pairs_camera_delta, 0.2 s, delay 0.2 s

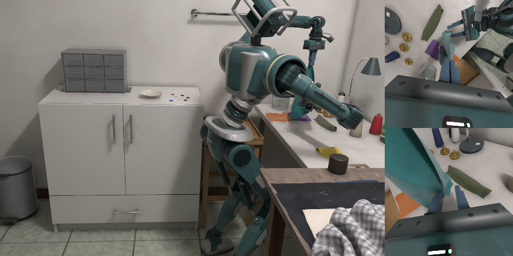R 649 -109 1899, 40 26 88, 86 21 -46, 30. L 630 -343 1864, -4 94 35, -87 14 -47, 1. Base. Camera 1416, 4 -94 -35

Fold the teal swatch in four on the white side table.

R: position x=-1 y=+0 z=+2 grip=-9 | L: position x=+0 y=+0 z=+0 grip=-1 | base forward=+0 left=+0 turn_left=+0.0
